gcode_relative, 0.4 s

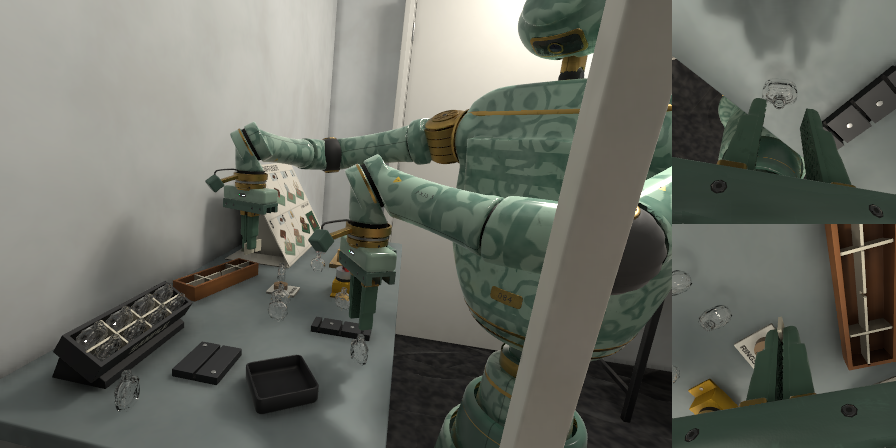R 479 -404 121, -1 0 -100, 45 -89 0, 2. L 417 -86 79, 0 0 -100, -25 -97 0, 30. Base. Camera 774 332 343, -56 -80 -21, -82 56 8

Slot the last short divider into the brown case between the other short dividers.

T1 G91 G1 X13.3 Y-34.1 Z-6.0 A-0.1 B0.0 C-35.7 S0.0
